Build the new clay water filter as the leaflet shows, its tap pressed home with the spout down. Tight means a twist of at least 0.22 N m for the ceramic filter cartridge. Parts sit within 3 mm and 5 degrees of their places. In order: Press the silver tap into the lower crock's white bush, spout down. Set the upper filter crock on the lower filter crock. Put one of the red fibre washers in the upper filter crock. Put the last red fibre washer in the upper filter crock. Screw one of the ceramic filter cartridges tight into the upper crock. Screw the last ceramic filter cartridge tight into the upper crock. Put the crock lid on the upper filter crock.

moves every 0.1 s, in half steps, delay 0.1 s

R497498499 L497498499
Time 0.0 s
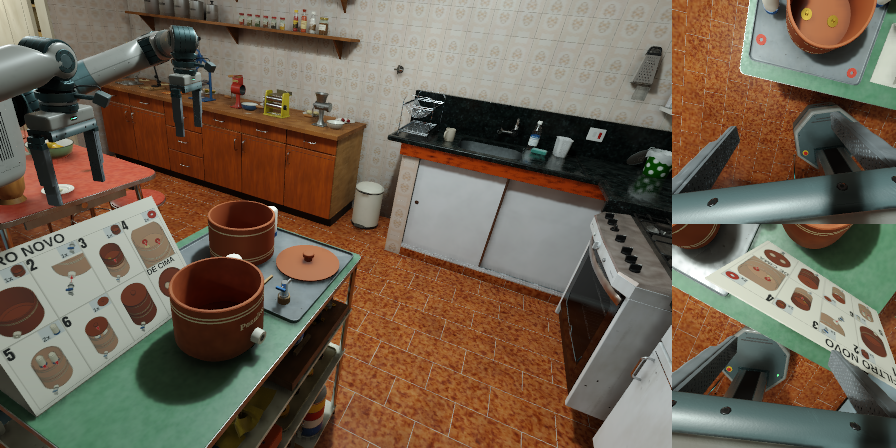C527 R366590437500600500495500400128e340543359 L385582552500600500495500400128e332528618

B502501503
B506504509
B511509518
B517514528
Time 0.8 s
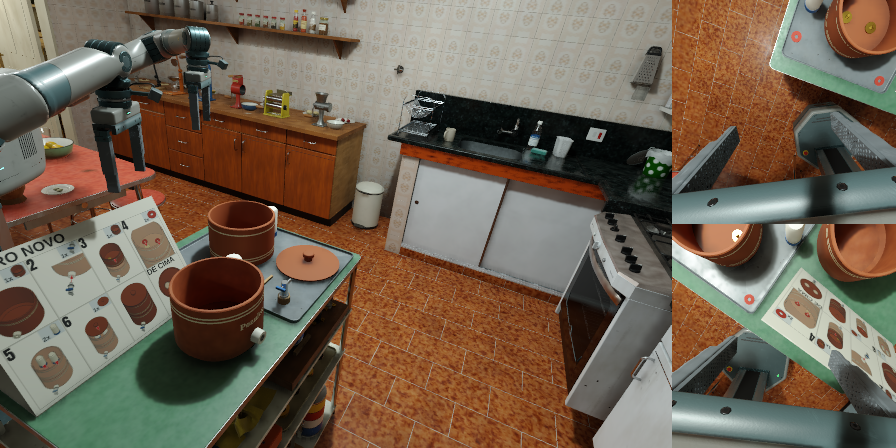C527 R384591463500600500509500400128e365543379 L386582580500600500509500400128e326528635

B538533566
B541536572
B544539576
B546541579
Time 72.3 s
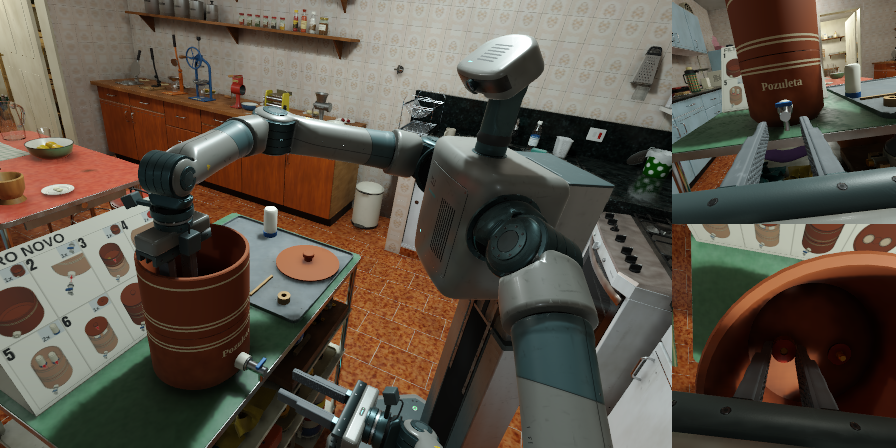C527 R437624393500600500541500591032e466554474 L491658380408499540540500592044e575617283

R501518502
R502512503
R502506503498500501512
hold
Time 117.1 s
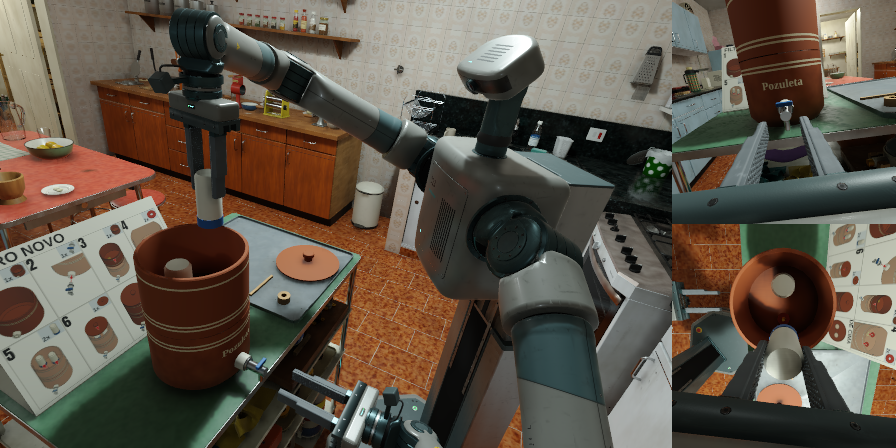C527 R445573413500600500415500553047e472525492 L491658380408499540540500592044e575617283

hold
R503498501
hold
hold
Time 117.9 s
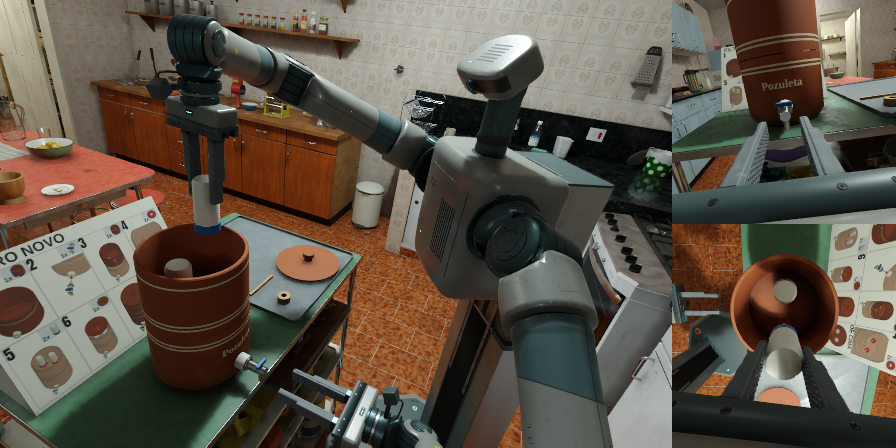C527 R445574412499600500415499552047e471526491 L491658380408499540540500592044e575617283

R503496508
hold
hold
hold
R502522503
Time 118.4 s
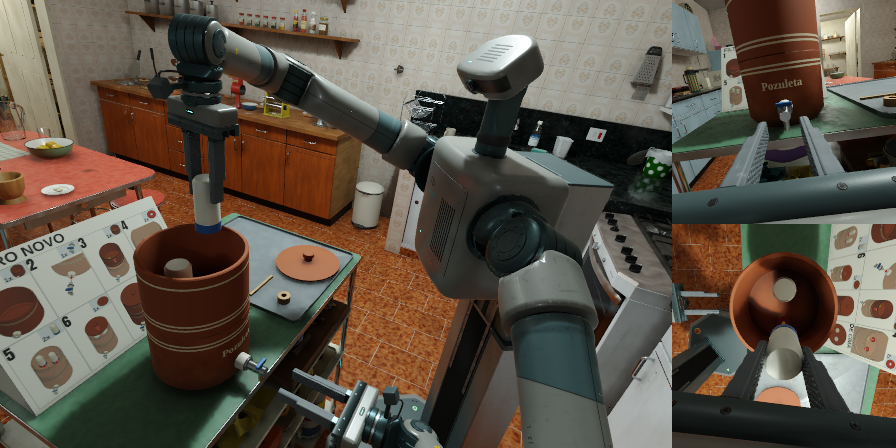C527 R445574412499600500415499552047e471526491 L491658380408499540540500592044e575617283

R502548503499500498500
R502578503
R501596502
R501606502
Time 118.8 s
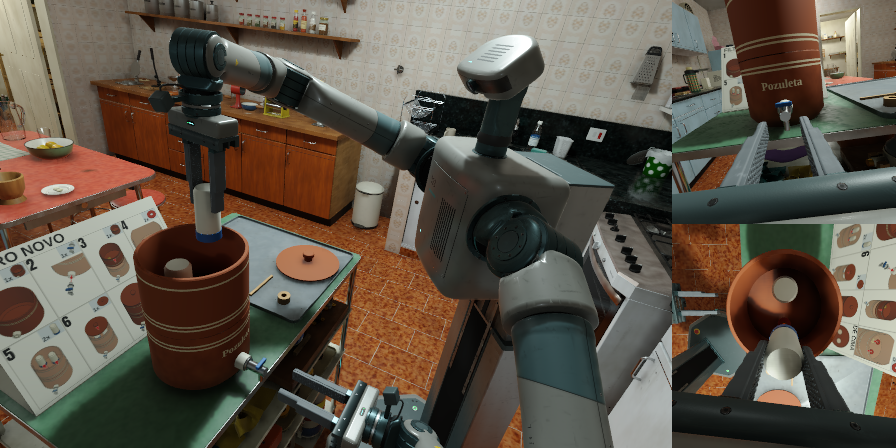C527 R445581412500600500415500552047e470530493 L491658380408499540540500592044e575617283

R502608503
R502594503500500500500e484552505
R504576502e489538502
R504552502
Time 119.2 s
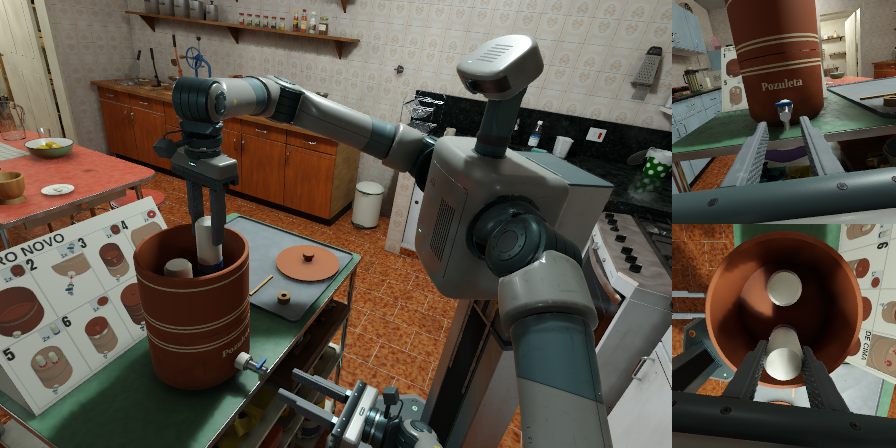C527 R444599412500600500415500552047e466540495 L491658380408499540540500592044e575617283

R504536502
R502524503
R502518503
R502512503
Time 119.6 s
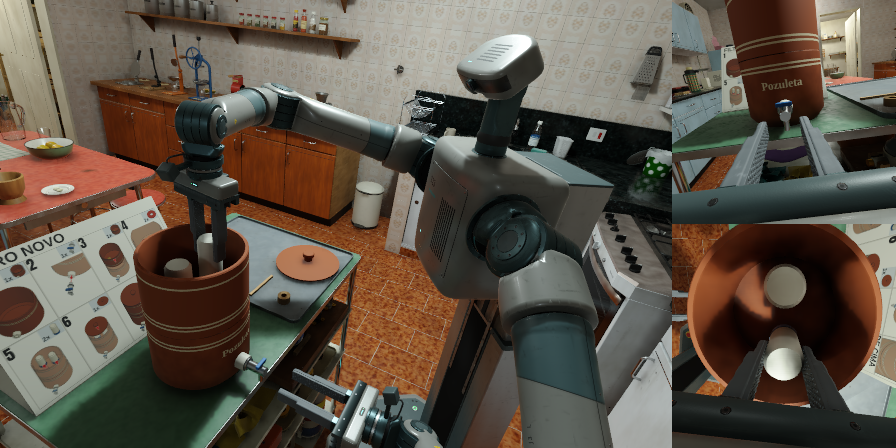C527 R445607412500600500415500552047e465544495 L491658380408499540540500592044e575617283

hold
hold
R502500503500544500500
R502500503500588500500
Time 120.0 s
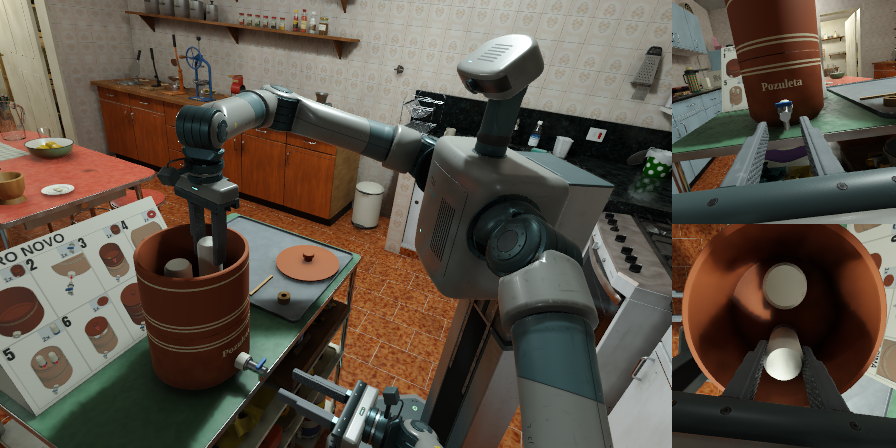C527 R445609412500600500415500552047e465545495 L491658380408499540540500592044e575617283

R502500503500624500500
R502500503500634500500e505482497
R502500503500636500500
R501500502500638500500
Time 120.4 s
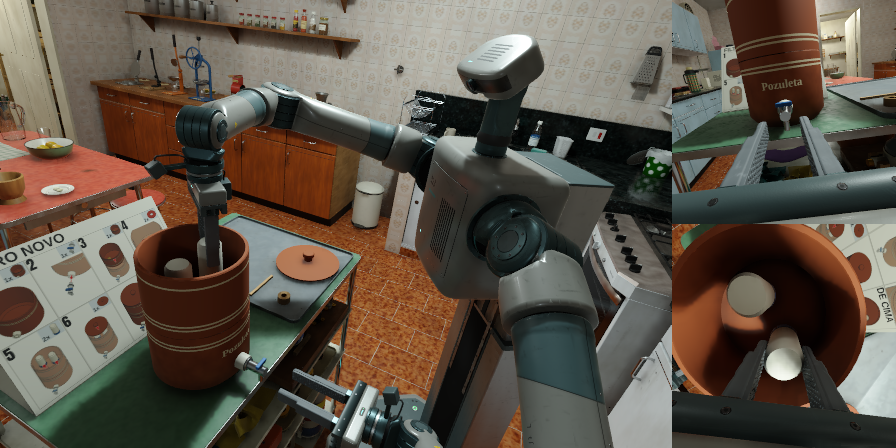C527 R445609412500600500458500591047e466543495 L491658380408499540540500592044e575617283

R501500502500638500500e507478496
R501500502500638500500
R501500502498638501500
R501500502498638501500
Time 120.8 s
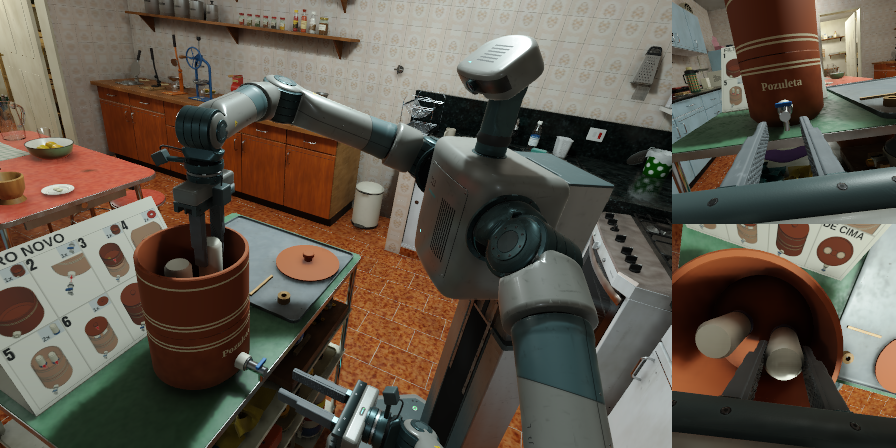C527 R445609412500600500536500593047e467539495 L491658380408499540540500592044e575617283

R501500502498638501500e508472495
R501500502498638501500
R501500502498638501500
R501500502498638501500
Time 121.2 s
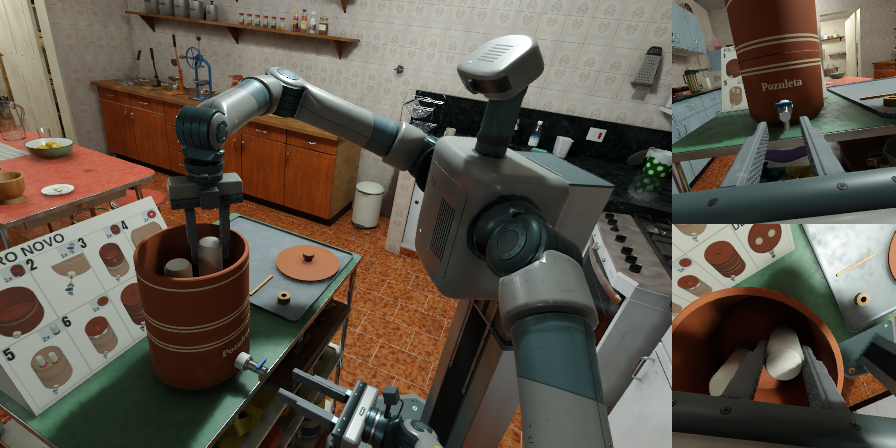C527 R445609412500600500592500539047e468534494 L491658380408499540540500592044e575617283

R501500502498638501500e512468490
R501500502500638500500
R501500502500638500500
R501500502500638500500
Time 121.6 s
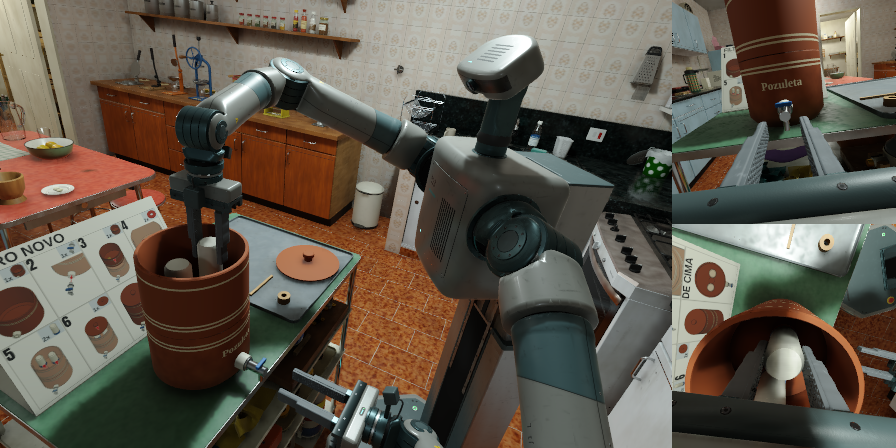C527 R445609412500600500592500460047e470529493 L491658380408499540540500592044e575617283

R501500502501638502500
R501500502501638502500e518464479
R501500502500638500500
R501500502500638500500
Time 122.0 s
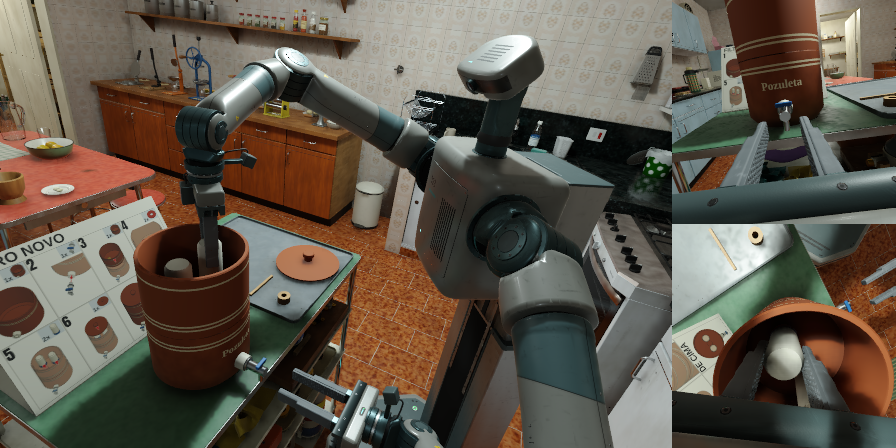C527 R445609412500600500535500406047e473523491 L491658380408499540540500592044e575617283

R501500502500638500500
R501500502500638500500e524462471
R502500503500638500500
R502500503500638500500
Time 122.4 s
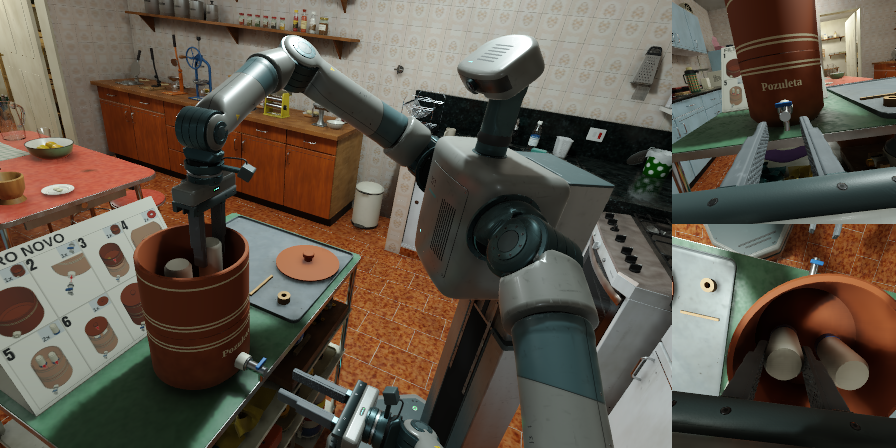C527 R445609412500600500457500410047e476516488 L491658380408499540540500592044e575617283

R502500503500638500500
R502500503500630500500
R502500503500594500500
hold
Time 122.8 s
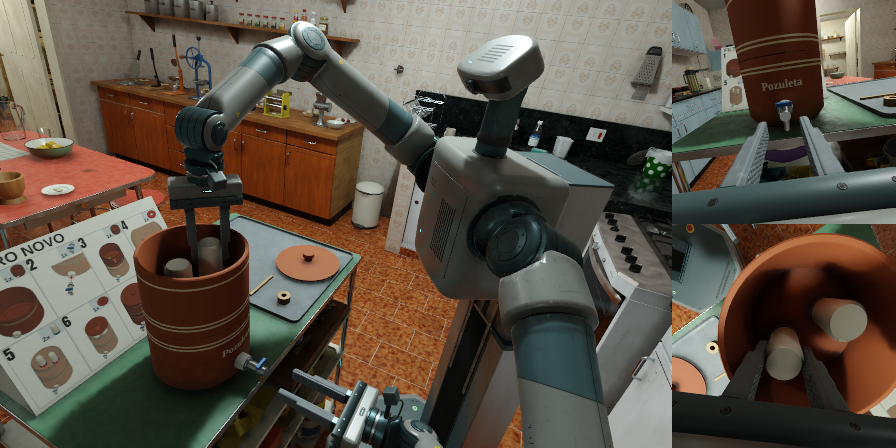C527 R445609412500600500405500468047e481509483 L491658380408499540540500592044e575617283

hold
R502500503500504500500
hold
hold
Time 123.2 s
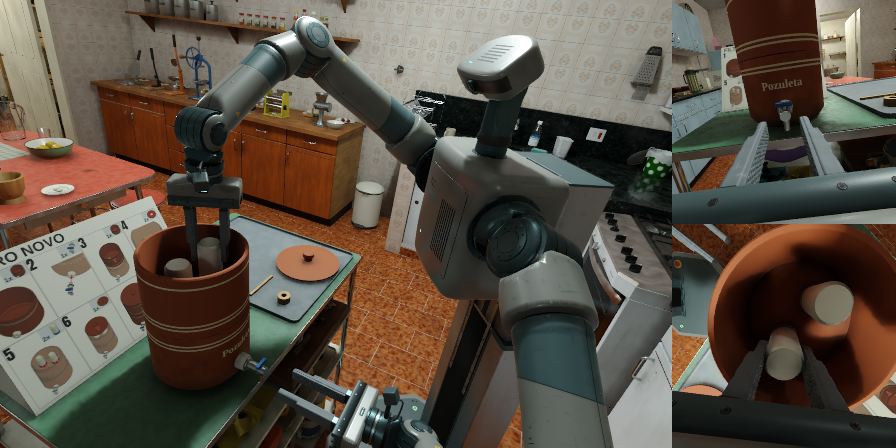C527 R445609412500600500401500489047e483508481 L491658380408499540540500592044e575617283

R502498503
hold
hold
hold
R502498503500500500500
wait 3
R502498503500500500510
hold
hold
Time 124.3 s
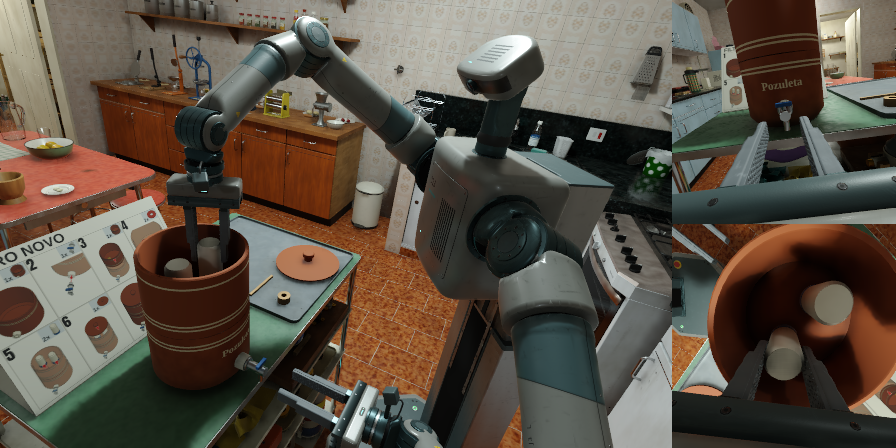C527 R445609412500600500401500490056e483508481 L491658380408499540540500592044e575617283

hold
R503498501500490500500
R503500501500452500500
R501500502500412500500
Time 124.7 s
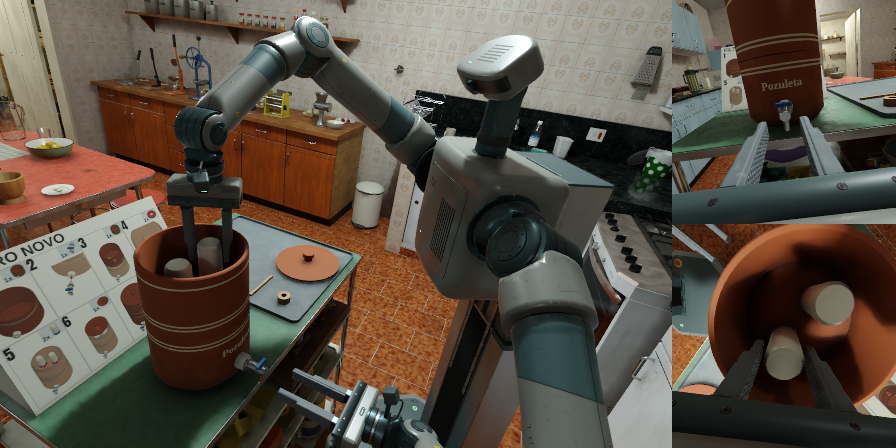C527 R445609412500600500401500489057e483508481 L491658380408499540540500592044e575617283

R500502504500382500500
R500500504500372500500
R502500503500370500500
R504498502500368500500
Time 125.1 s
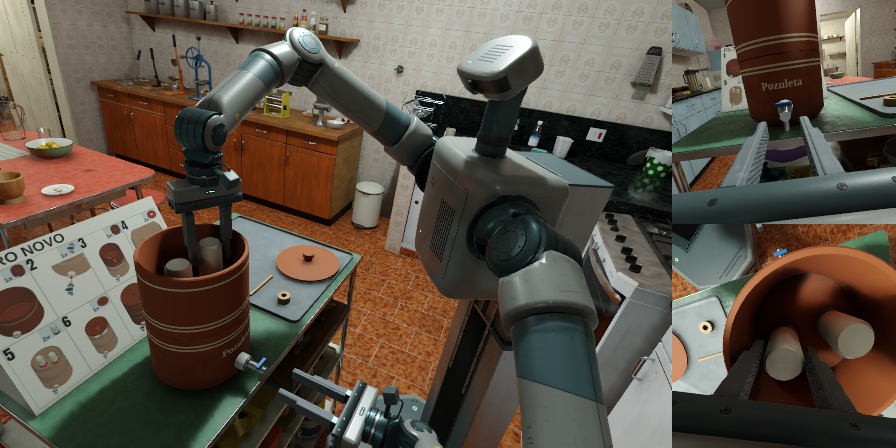C527 R445610413500600500430501429057e479513485 L491658380408499540540500592044e575617283

R504498502500368500500
R501498502500368500500e479538516
R499498503498368501500
R501498502500368500500
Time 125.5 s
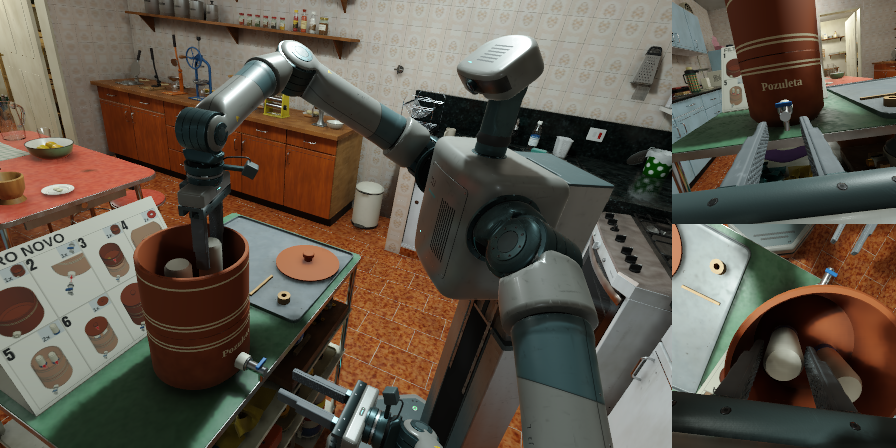C527 R445609412500600501499501400057e474520489 L491658380408499540540500592044e575617283

R502498503500368500500
R502500503500368500500
R502498503500368500500
R502500503500368500500e485534507
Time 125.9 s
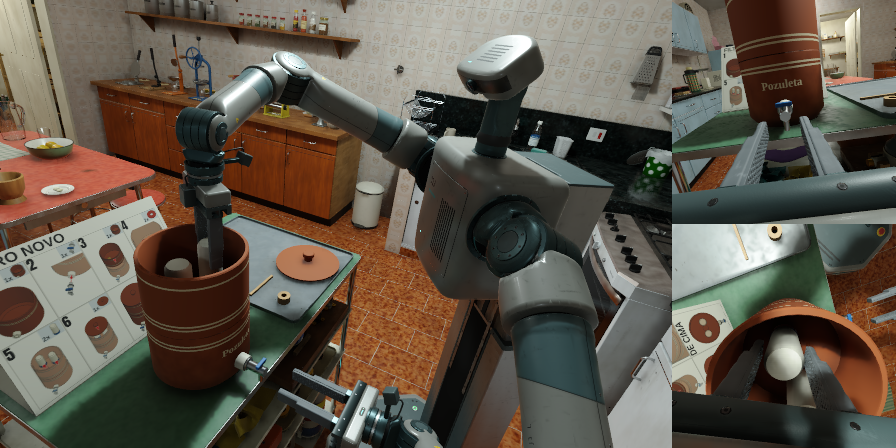C527 R445610412500600500569501428057e471526492 L491658380408499540540500592044e575617283

R503498501500368500500
R503498501500368500500
R501498502500368500500
R502498503500368500500
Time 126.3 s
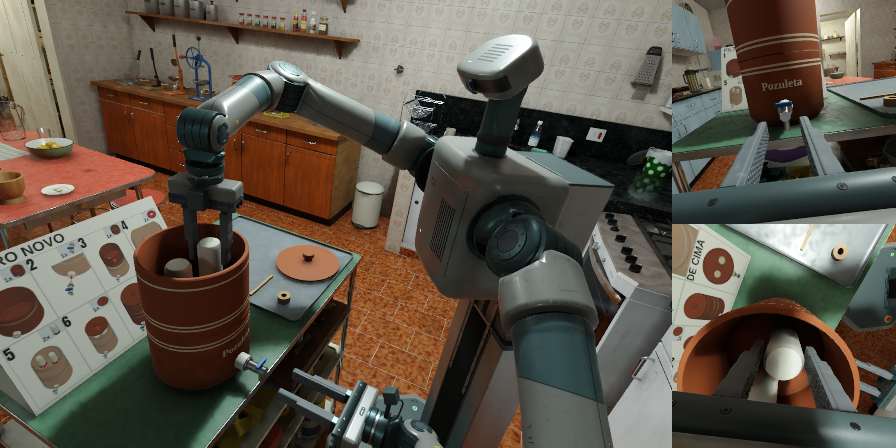C527 R445609412499600500600501496057e469531494 L491658380408499540540500592044e575617283

R502498503500368500500e490530504
R502500503500368500500
R501498502500368500500
R504498502500378500500
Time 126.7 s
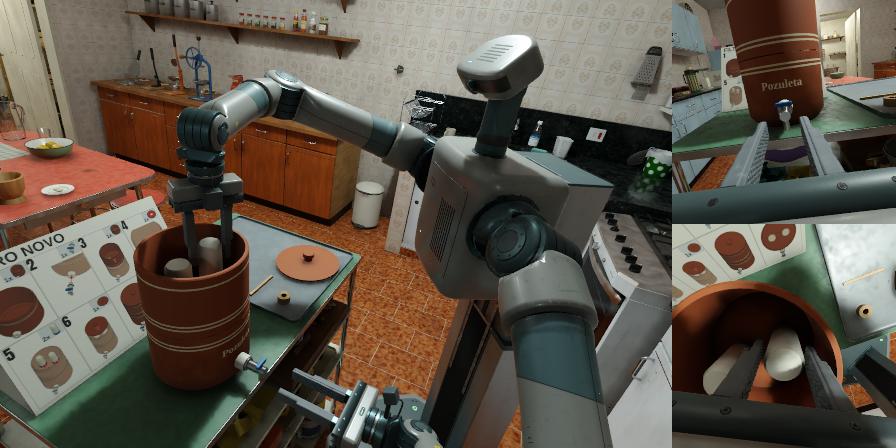C527 R445610412500600500574501567057e467536495 L491658380408499540540500592044e575617283

R501498502500414500500
hold
hold
hold
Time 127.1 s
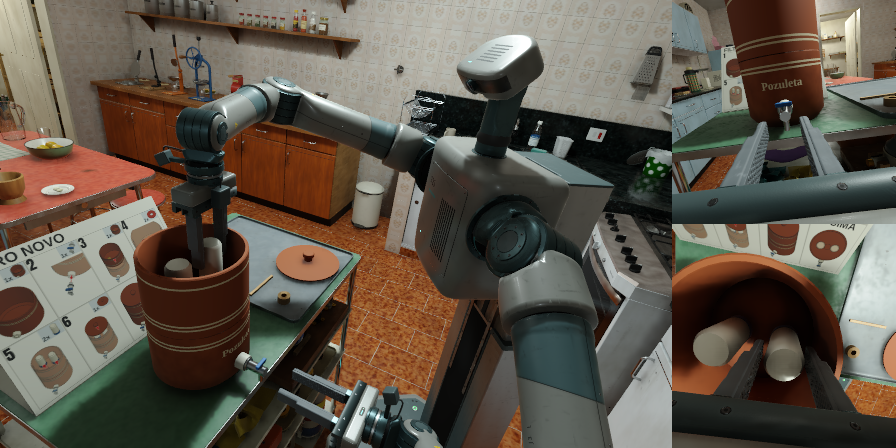C527 R445610412500600500536500593057e466540495 L491658380408499540540500592044e575617283

hold
R502498503500500500460
R502498503500500500460
R502498503500500500460
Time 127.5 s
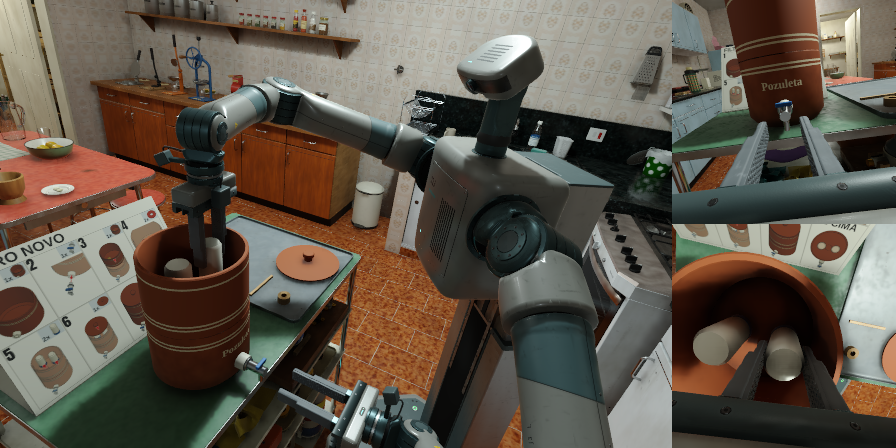C527 R445610412500600500535500594047e466540495 L491658380408499540540500592044e575617283

R502498503500500500490
R502498503500510500490
R502498503500550500490e504486495
R502498503500592500500
R502498503500622500500
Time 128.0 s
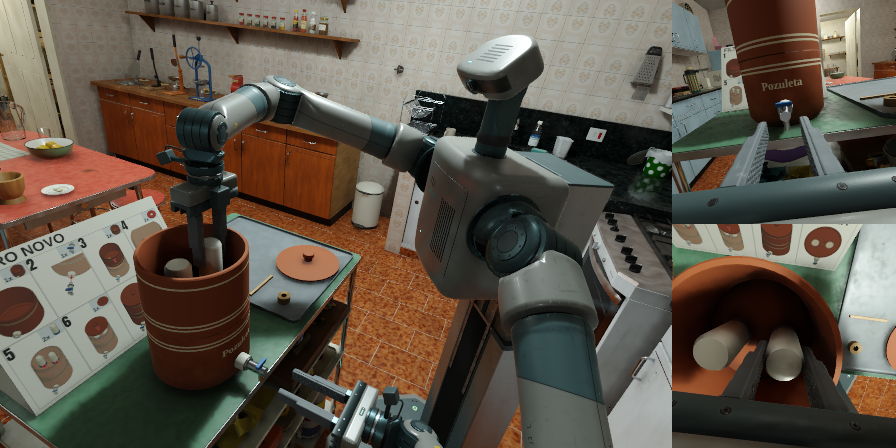C527 R445610412500600500549500587047e467540495 L491658380408499540540500592044e575617283

R501498502500634500500
R501498502500636500500e509474492
R501498502500638500500
R501498502500638500500
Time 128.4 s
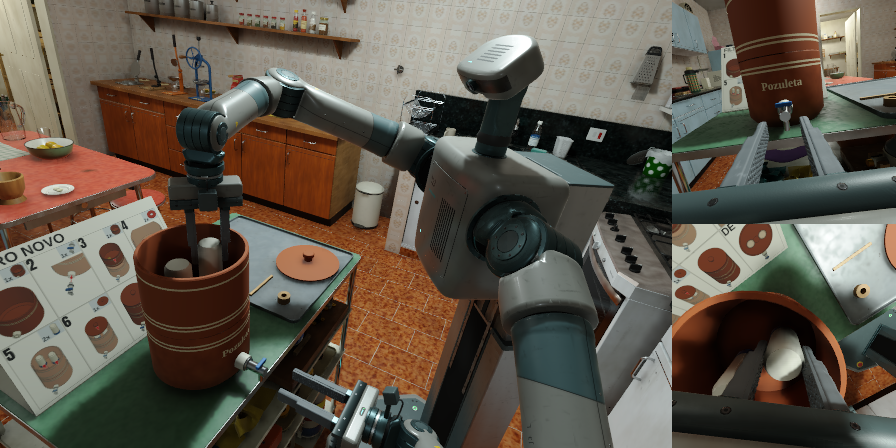C527 R445610412500600500596500529047e468535494 L491658380408499540540500592044e575617283

R501498502500638500500
R501498502500638500500e513468487
R502498503500638500500
R502498503500638500500
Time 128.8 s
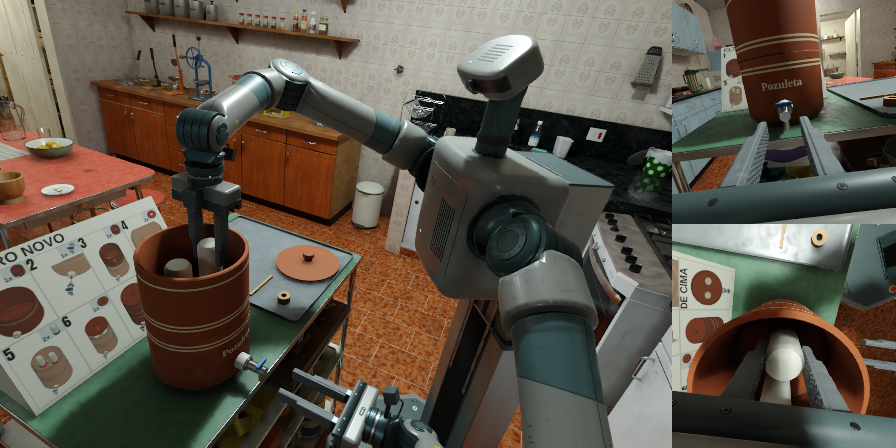C527 R445610412500600500587500451047e470530493 L491658380408499540540500592044e575617283

R501498502500638500500
R501498502500638500500e517464482
R501498502500638500500
R501498502500638500500
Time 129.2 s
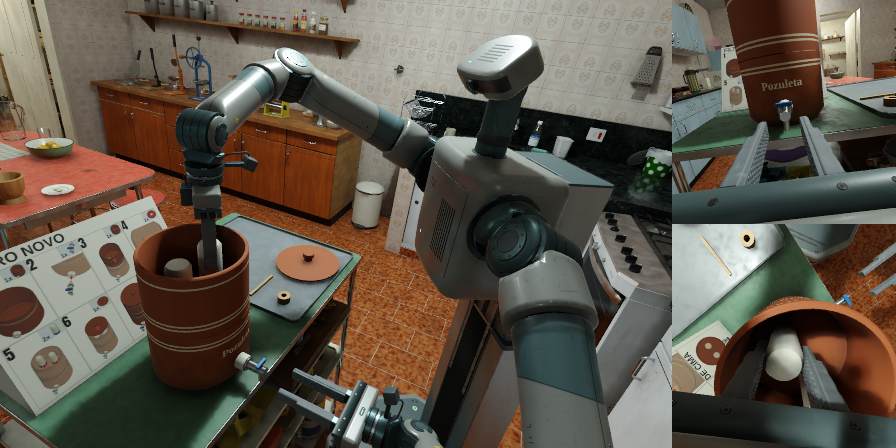C527 R445610412500600500526500403047e472524491 L491658380408499540540500592044e575617283

R502498503500638500500
R502498503500638500500
R502498503500638500500
R502498503500638500500e528460469
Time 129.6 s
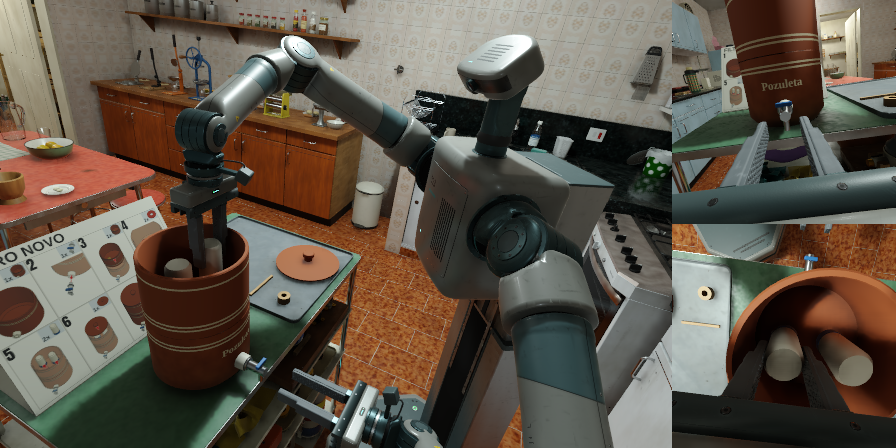C527 R445610412500600500448500415047e476518488 L491658380408499540540500592044e575617283

R502498503500638500500
R502498503500640500500
R502498503500628500500
R502498503500590500500
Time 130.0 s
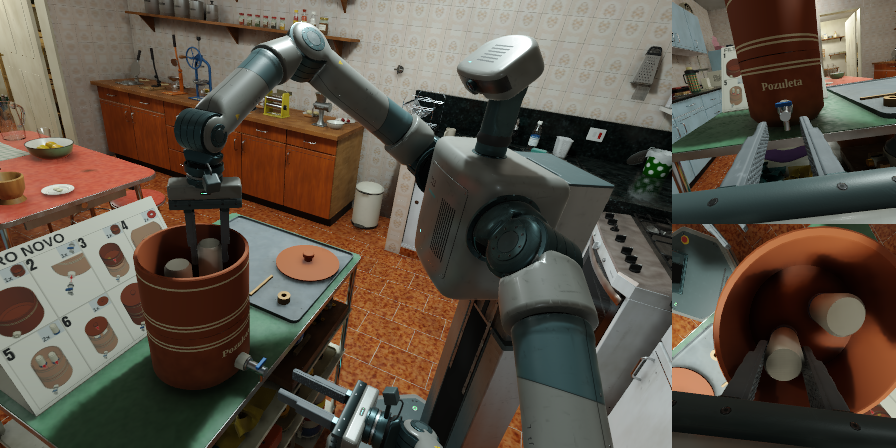C527 R445610412500600500402500478047e481510483 L491658380408499540540500592044e575617283

hold
hold
hold
hold
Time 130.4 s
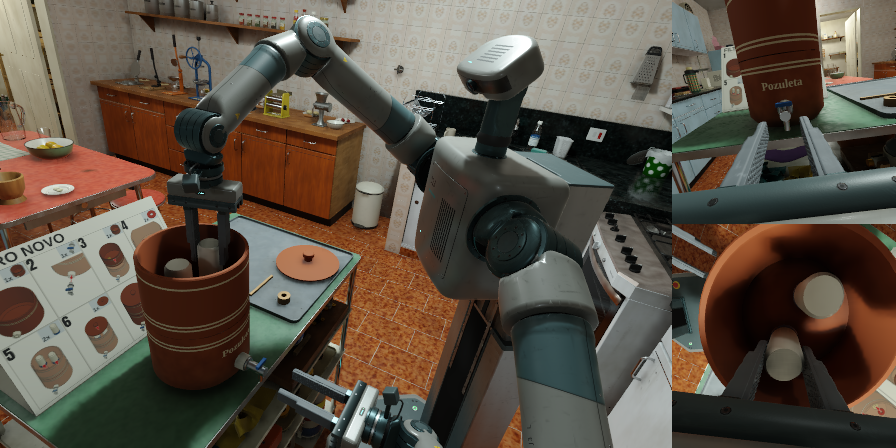C527 R445610412500600500400500508047e483507480 L491658380408499540540500592044e575617283

R502498503500500500510
R502498503500500500509
hold
hold
hold
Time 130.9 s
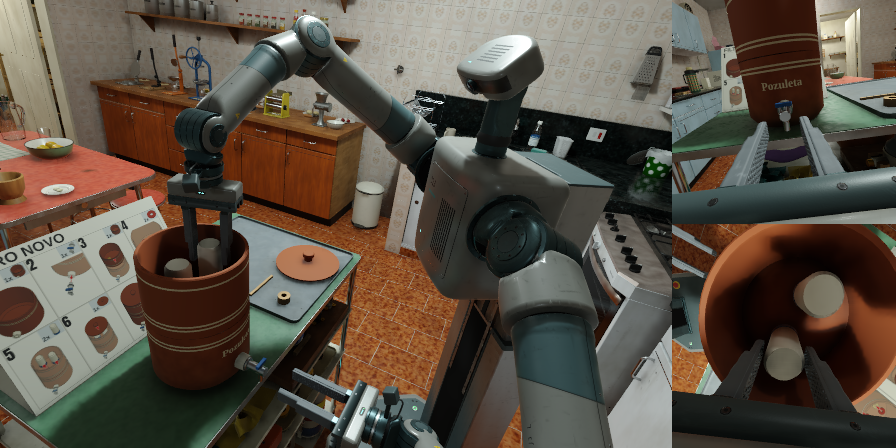C527 R445610413500600500400500508056e483507480 L491658380408499540540500592044e575617283

R501498502500472500500
R501498502500430500500
R502498503500392500500
R502498503500372500500
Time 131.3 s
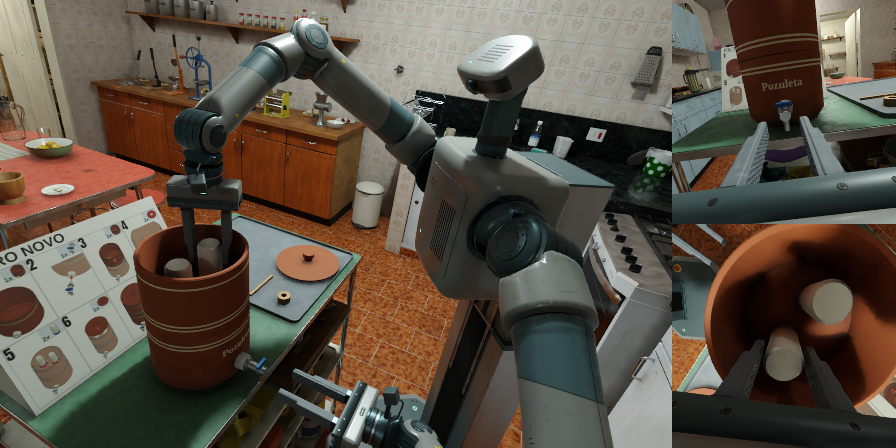C527 R445610412500600500401501485056e482509481 L491658380408499540540500592044e575617283

R502500503500364500500
R501498502498362501500
R501498502498362501500
R502498503500364500500
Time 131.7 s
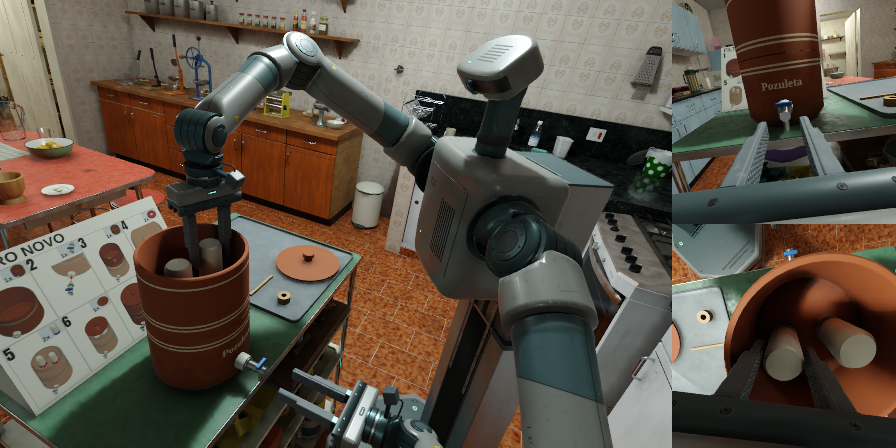C527 R445610412500600500441500419056e477515486 L491658380408499540540500592044e575617283

R502498503500364500500e478540514
R501498502500364500500
R503498501500362500500
R504498502500362500500
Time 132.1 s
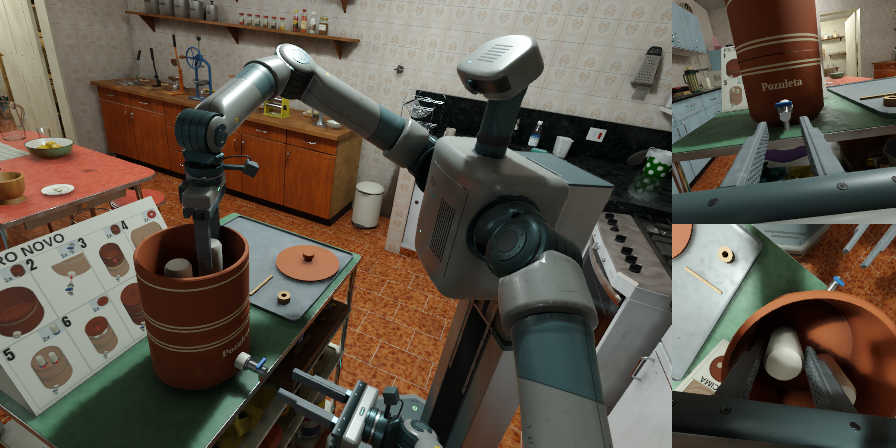C527 R445610412500600501516501401056e473522490 L491658380408499540540500592044e575617283

R502500503498362501500
R502500503498364501500e484536512
R502498503500364500500
R501498502500362500500
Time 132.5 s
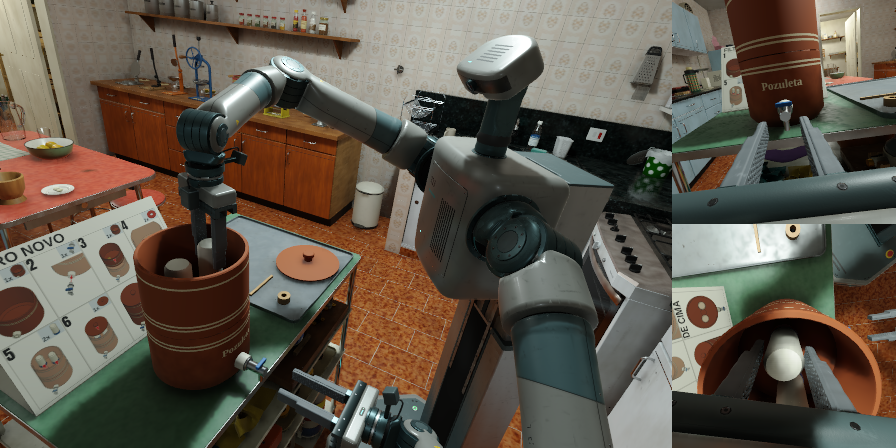C527 R445610412500600500576500435056e470528493 L491658380408499540540500592044e575617283

R501498502500362500500
R501500502500362500500
R502498503500364500500e490530499
R504498502500364500500
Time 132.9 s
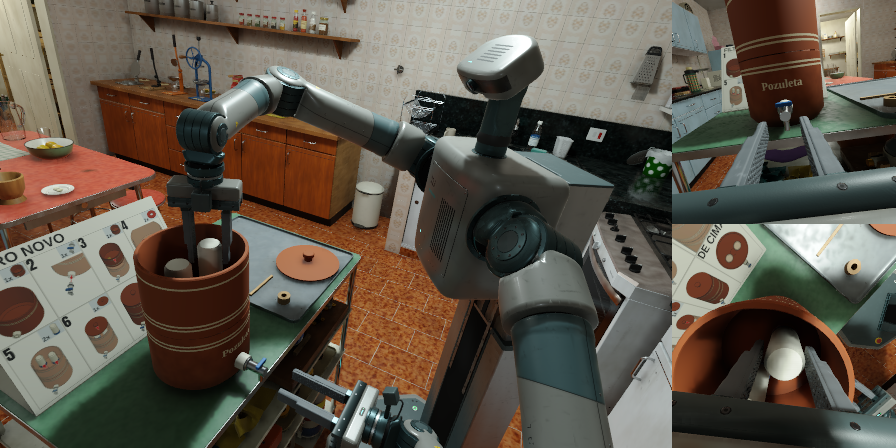C527 R445610412500600500598500519056e468534494 L491658380408499540540500592044e575617283

R502496503500362500500
R502498503500362500500
R502500503500390500500
R501500502500434500500
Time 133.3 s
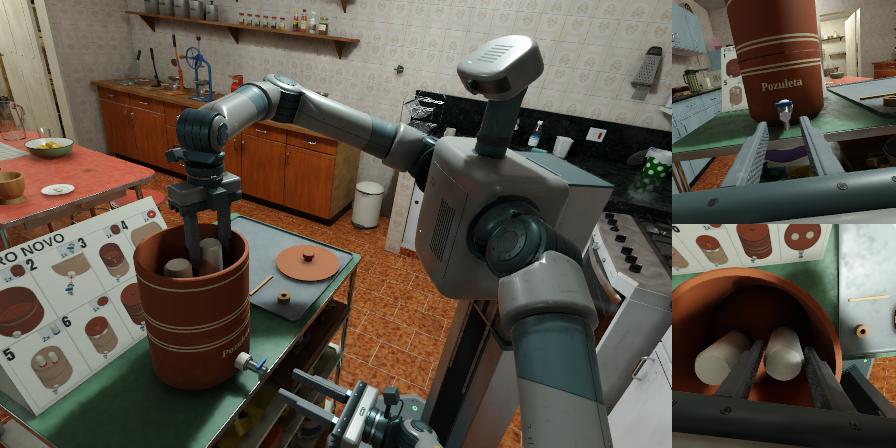C527 R445610412500600500555500584056e467539495 L491658380408499540540500592044e575617283

hold
hold
hold
R502496503500500500460
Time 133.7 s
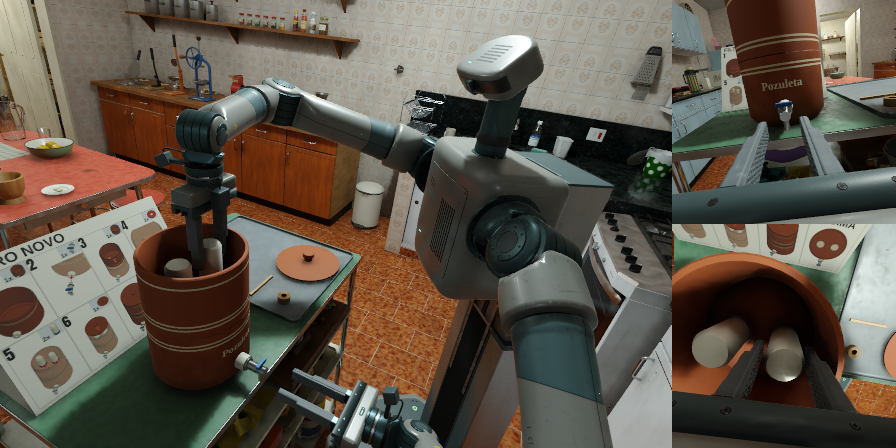C527 R445610412500600500537500593056e466541495 L491658380408499540540500592044e575617283

R502496503500500500460
R502498503500500500460
R502498503500500500490
R502498503500500500490
R502498503500528500490e502490496
R502498503500572500500
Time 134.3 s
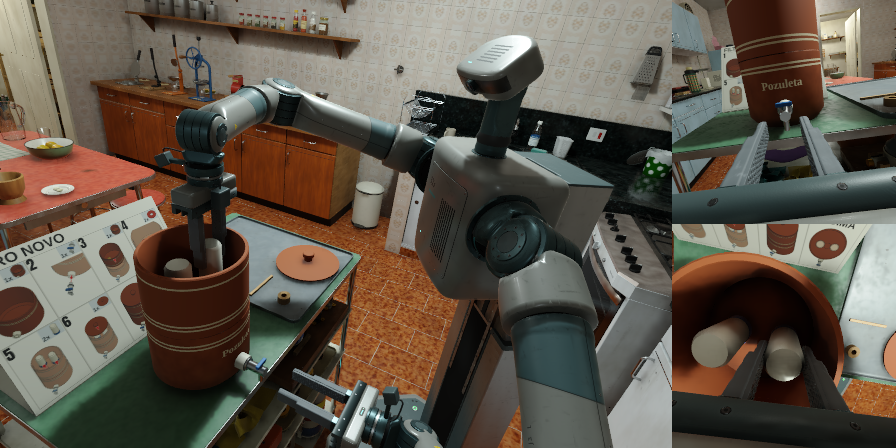C527 R445610412500600500537500593047e466541495 L491658380408499540540500592044e575617283

R502498503500610500500
R502498503500630500500
R502498503500636500500e509474492
R502498503500638500500
